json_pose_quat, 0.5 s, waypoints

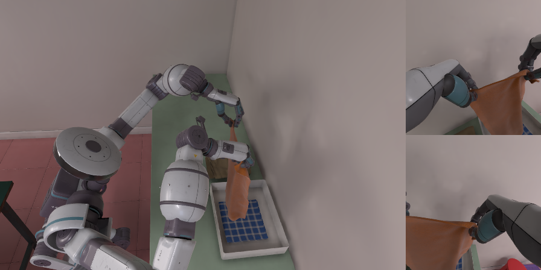R 713 -86 609, 39 25 -88, 88 -37 29, 0, tips 23 52 151, 30 72 154, 6 69 153. L 715 104 637, 27 -24 -93, -95 6 -30, 0, tips 22 -53 151, 30 -72 155, 6 -69 153. Base. Camera 446 -729 1371, 13 72 -69, 99 -12 6
{"right": {"position": [0.713, -0.086, 0.609], "rotation": [0.010, 0.792, 0.562, 0.240], "gripper": 0.000, "thumb": [0.023, 0.052, 0.151], "index": [0.030, 0.072, 0.154], "middle": [0.006, 0.069, 0.153]}, "left": {"position": [0.715, 0.104, 0.637], "rotation": [0.020, -0.659, 0.729, -0.186], "gripper": 0.000, "thumb": [0.022, -0.053, 0.151], "index": [0.030, -0.072, 0.155], "middle": [0.006, -0.069, 0.153]}, "base": [0.000, 0.000, 0.000]}

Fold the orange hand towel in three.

{"right": {"position": [0.753, -0.089, 0.617], "rotation": [0.014, 0.790, 0.562, 0.242], "gripper": 0.001, "thumb": [0.024, 0.067, 0.144], "index": [0.029, 0.058, 0.149], "middle": [0.006, 0.064, 0.151]}, "left": {"position": [0.755, 0.099, 0.643], "rotation": [0.022, -0.660, 0.727, -0.187], "thumb": [0.024, -0.070, 0.144], "index": [0.029, -0.057, 0.148], "middle": [0.006, -0.064, 0.151]}}
